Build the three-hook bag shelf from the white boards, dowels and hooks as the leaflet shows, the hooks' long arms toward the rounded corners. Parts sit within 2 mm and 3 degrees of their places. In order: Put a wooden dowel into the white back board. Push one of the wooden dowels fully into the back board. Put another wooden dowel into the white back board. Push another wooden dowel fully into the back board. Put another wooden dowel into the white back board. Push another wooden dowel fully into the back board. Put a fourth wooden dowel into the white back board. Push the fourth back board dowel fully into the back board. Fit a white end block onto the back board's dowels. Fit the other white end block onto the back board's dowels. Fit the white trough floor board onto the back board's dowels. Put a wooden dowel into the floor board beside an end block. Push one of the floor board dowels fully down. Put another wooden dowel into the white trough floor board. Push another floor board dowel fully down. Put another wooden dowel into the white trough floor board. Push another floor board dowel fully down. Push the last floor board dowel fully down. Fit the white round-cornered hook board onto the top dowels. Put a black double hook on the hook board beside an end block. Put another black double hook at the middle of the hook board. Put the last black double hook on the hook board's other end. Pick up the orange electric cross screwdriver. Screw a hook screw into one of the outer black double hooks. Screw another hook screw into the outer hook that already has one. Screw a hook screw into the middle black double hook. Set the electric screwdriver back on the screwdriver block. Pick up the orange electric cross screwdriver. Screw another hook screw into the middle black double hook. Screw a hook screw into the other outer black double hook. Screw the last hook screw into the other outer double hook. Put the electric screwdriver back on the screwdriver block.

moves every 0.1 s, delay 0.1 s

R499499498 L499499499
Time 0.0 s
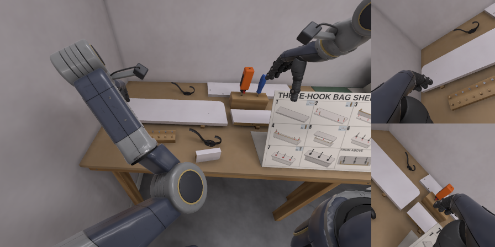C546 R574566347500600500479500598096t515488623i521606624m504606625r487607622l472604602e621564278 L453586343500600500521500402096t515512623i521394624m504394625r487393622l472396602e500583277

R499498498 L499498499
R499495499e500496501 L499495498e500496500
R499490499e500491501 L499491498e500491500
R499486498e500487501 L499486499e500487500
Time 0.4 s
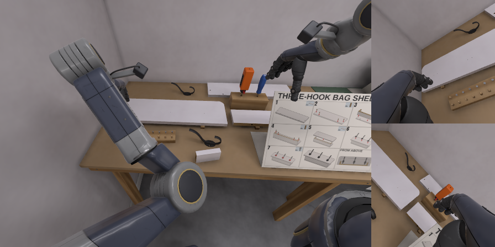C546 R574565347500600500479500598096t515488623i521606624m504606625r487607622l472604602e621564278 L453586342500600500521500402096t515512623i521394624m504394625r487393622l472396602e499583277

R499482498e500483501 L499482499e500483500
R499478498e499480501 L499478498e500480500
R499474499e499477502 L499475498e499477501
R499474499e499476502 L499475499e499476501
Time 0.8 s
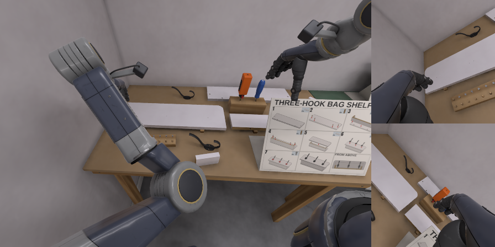C546 R574565347500600500479500598096t515488623i521606624m504606625r487607622l472604602e621565278 L453585342500600500521500402096t515512623i521394624m504394625r487393622l472396602e499583277

R499474498e499476501 L499475499e500476501
R499478498e500479500 L499479499e500479500
R499478499e500479501 L499478498e500479500
R499478499e500479501 L500478498e500479500
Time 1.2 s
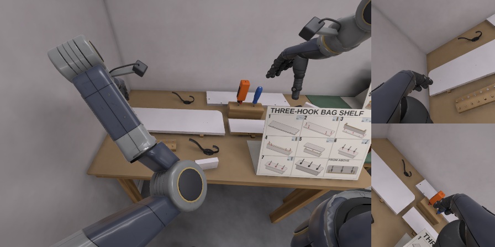C546 R574564347500600500479500598096t515488623i521606624m504606625r487607622l472604602e620564278 L453585343500600500521500402096t515512623i521394624m504394625r487393622l472396602e499583278

R499479498e500480501 L500479498e500480500
R499480498e500481500 L499481499e500481500
R499479498e500481501 L499479499e499480501
R499479499e500480501 L499479499e499480501
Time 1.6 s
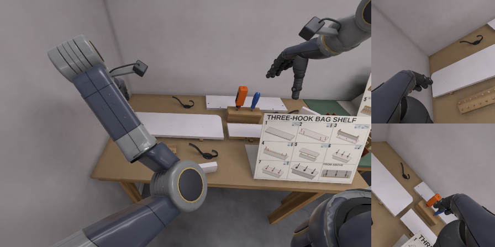C546 R574564347500600500479500598096t515488623i521606624m504606625r487607622l472604602e620564278 L453584343500600500521500402096t515512623i521394624m504394625r487393622l472396602e499582277

R499480499e500481501 L499480498e500481500
R499481498e500482501 L499482498e500481500
R499481498e500482501 L499481498e500482500
R499480498e500482501 L499481499e499482500
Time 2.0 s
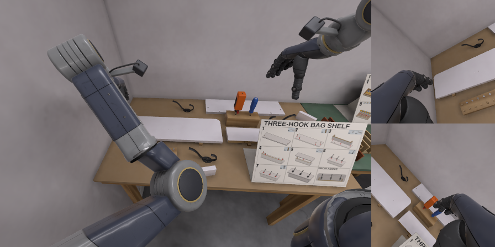C546 R574564347500600500479500598096t515488623i521606624m504606625r487607622l472604602e620564278 L453584342500600500521500402096t515512623i521394624m504394625r487393622l472396602e499582277

R499479499e500480501 L499480499e499480500
R498477499e500478501 L499477498e500478500
R499477498e500478501 L499477498e500478500
R499477498e500478501 L499477498e500478500
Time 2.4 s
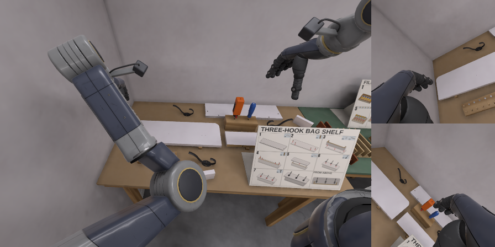C546 R574564347500600500479500598096t515488623i521606624m504606625r487607622l472604602e620564278 L453584342500600500521500402096t515512623i521394624m504394625r487393622l472396602e499583277

R499477498e500478501 L499478498e500478500
R499478498e500479501 L499479498e500479500
R499478498e500480501 L499479499e500479501
R499481498e500482501 L499481499e499482501
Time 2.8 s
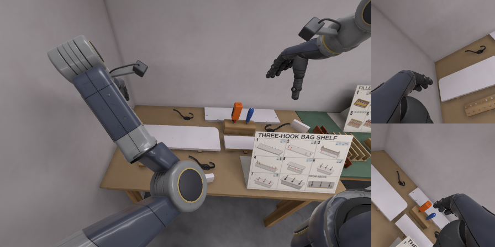C546 R574564347500600500479500598096t515488623i521606624m504606625r487607622l472604602e620564278 L453584342500600500521500402096t515512623i521394624m504394625r487393622l472396602e499583277

R499481499e500482501 L498481498e499482500
R499481499e500481500 L498481498e500481499
R498483498e500482499 L499484498e501482498
R499487497e500487499 L499488498e500487498
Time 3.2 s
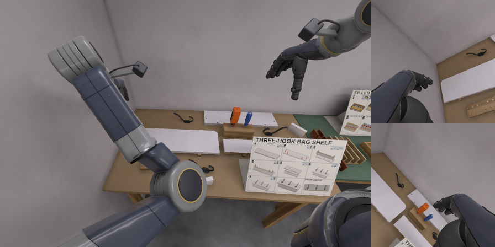C546 R574565347500600500479500598096t515488623i521606624m504606625r487607622l472604602e620564278 L453585342500600500521500402096t515512623i521394624m504394625r487393622l472396602e499583277

R499492498e500493500 L499492499e499493500
L499496499e500496501
hold
hold
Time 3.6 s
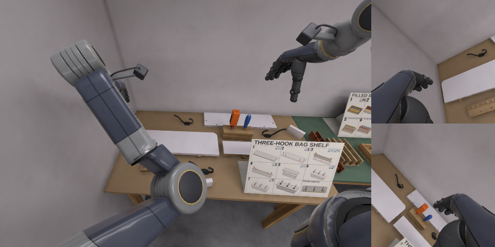C546 R574566347500600500479500598096t515488623i521606624m504606625r487607622l472604602e621564278 L453586343500600500521500402096t515512623i521394624m504394625r487393622l472396602e499583277

hold
hold
hold
Ri499500500m500493500r500499500
Ri497500500m500467494r500480501l501492504
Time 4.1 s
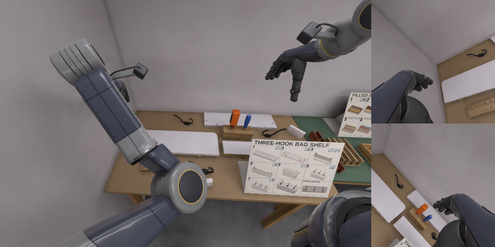C546 R574566347500600500479500598096t515488623i521606624m504606625r487607622l472604602e621564278 L453586342500600500521500402096t515512623i521394624m504394625r487393622l472396602e500582277

Ri495500500m501444473r501448487l503463506
Ri495500500m502448456r502437457l507439486
Rm501471460r502457447l506445457
Rm501491478r502485460l504473453
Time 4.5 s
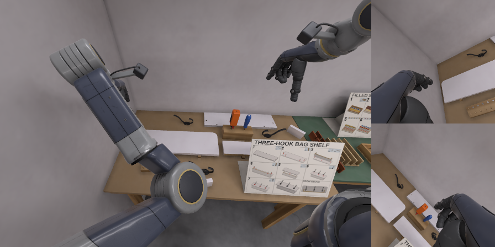C546 R574566347500600500479500598075t515488623i517605624m505552601r488555608l474566608e621564278 L453586342500600500521500402096t515512623i521394624m504394625r487393622l472396602e499582277

Rm501498493r501498486l501496471
Rm500500494r500500498l500501491
Rr500500497l501500497
Rm500500497r500500498
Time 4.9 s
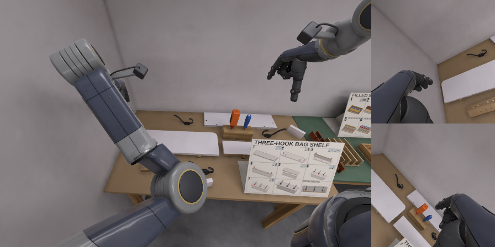C546 R574566347500600500479500598072t515488623i515605624m506543578r490540570l479539561e621564278 L453586342500600500521500402096t515512623i521394624m504394625r487393622l472396602e500582277

Rr500500498l500500499
Rr500500499
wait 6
Le493508503
Le482520508
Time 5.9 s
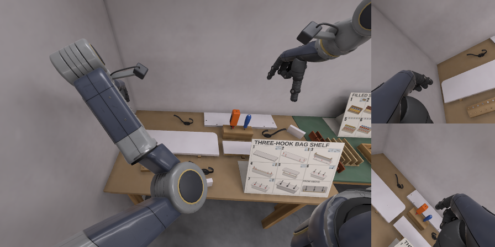C546 R574566347500600500479500598072t515488623i515605624m506543575r490540567l479539560e621564278 L453586342500600500521500402096t515512623i521394624m504394625r487393622l472396602e500582277

Le474526510
Le471525510
Le470522510
R499499498 Le470520509
